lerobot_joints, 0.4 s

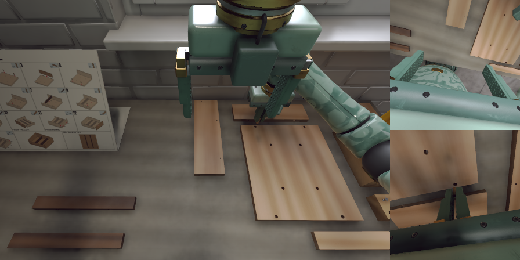R joints 60 30 -46 91 105 -136 93, 539 -210 67, 0 0 -100, -1 100 0, 6. L joints 135 5 -91 103 155 -102 128, 345 -50 331, 0 0 -100, 0 -100 0, 110. Torso joints 259. Base. Head 0 55. Camera 172 0 522, 57 0 -82, 0 -100 0
{"right_j1.pos": 60.0, "right_j2.pos": 29.8, "right_j3.pos": -46.2, "right_j4.pos": 90.8, "right_j5.pos": 105.4, "right_j6.pos": -136.5, "right_j7.pos": 92.6, "right_grip.pos": 6, "left_j1.pos": 134.8, "left_j2.pos": 4.9, "left_j3.pos": -91.3, "left_j4.pos": 102.8, "left_j5.pos": 155.0, "left_j6.pos": -102.0, "left_j7.pos": 127.5, "left_grip.pos": 100, "t1.pos": 258.7, "forward.pos": 0.0, "left.pos": 0.0, "turn_left.pos": 0.0, "pan.pos": 0.0, "tilt.pos": 55.0}

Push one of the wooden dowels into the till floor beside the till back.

{"right_j1.pos": 57.4, "right_j2.pos": 28.7, "right_j3.pos": -45.2, "right_j4.pos": 89.1, "right_j5.pos": 100.4, "right_j6.pos": -133.5, "right_j7.pos": 88.7, "right_grip.pos": 0, "left_j1.pos": 134.8, "left_j2.pos": 4.9, "left_j3.pos": -91.3, "left_j4.pos": 102.8, "left_j5.pos": 155.0, "left_j6.pos": -102.0, "left_j7.pos": 127.5, "left_grip.pos": 100, "t1.pos": 258.7, "forward.pos": 0.0, "left.pos": 0.0, "turn_left.pos": 0.0, "pan.pos": -0.1, "tilt.pos": 55.0}
